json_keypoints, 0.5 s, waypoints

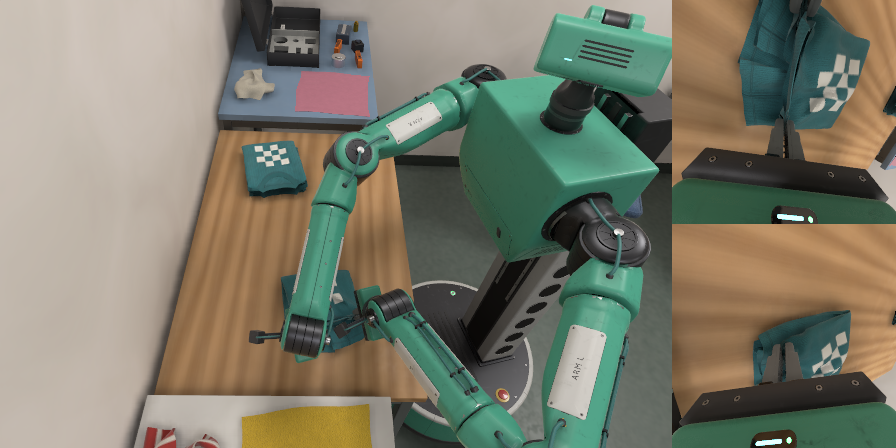R 597 107 48, -6 -48 -87, 4 -88 48, 6. L 453 96 50, 10 -48 -87, 4 -87 48, 3. Base. Camera 684 582 999, -20 -62 -76, -97 25 5
{"right": {"points": [604.0, 164.9, 152.9, 596.3, 118.4, 41.8, 597.4, 95.7, 54.2]}, "left": {"points": [440.9, 153.2, 154.7, 453.3, 85.8, 55.5, 452.4, 106.2, 44.3]}, "base": [0.0, 0.0, 0.000]}

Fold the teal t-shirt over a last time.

{"right": {"points": [604.3, 167.6, 144.3, 596.4, 126.3, 30.4, 598.0, 93.1, 48.6]}, "left": {"points": [439.7, 156.5, 146.8, 452.4, 82.4, 51.3, 450.8, 115.8, 32.8]}}
